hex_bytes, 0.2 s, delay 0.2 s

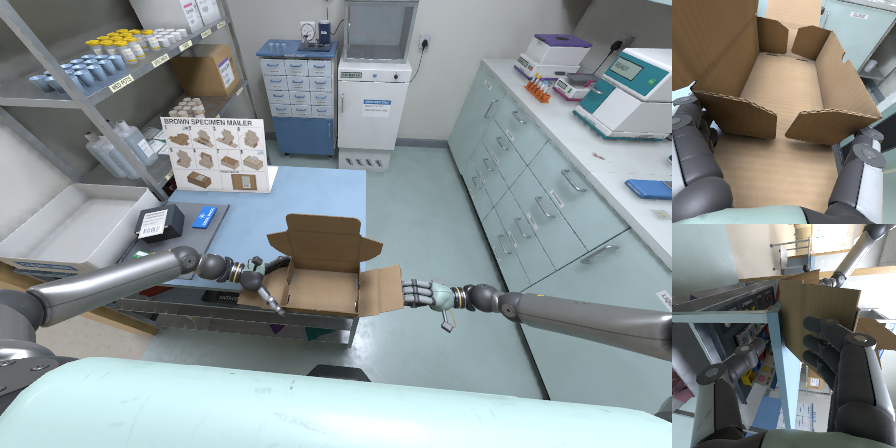R 195 676 247, -98 21 8, -20 -98 2, 44, tips 0 -32 145, 23 30 147, 0 30 147, -23 30 147. L -146 673 287, 92 39 -7, -5 -6 -100, 126, tips 0 89 137, 23 -87 139, 0 -87 139, -23 -87 138. Base. Head 5 52. Camera 1548, 0 79 62, 100 0 0

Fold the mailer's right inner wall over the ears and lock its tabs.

8009188DA800800800A63800800800800800800800800800800800800800800800800800800000800800800800800800800800800800800800800800800800800
